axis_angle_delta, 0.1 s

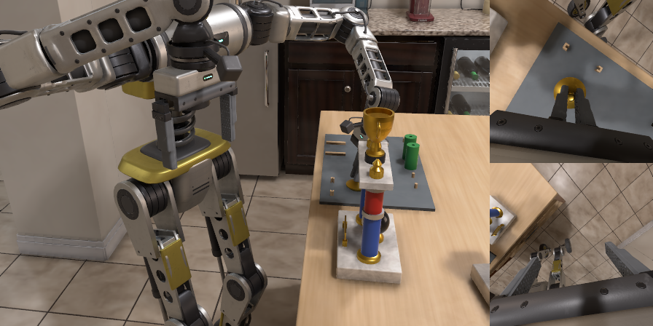R 393 -320 366, 0 0 -100, 0 -100 0, 110. L 335 286 46, -17 -20 -97, -77 64 0, 13. Camera 886 -790 668, -59 68 -44, 76 65 -3

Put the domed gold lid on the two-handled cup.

right position: 0.0 0.0 0.0
left position: 0.0 -0.1 1.1; gripper: 0.7
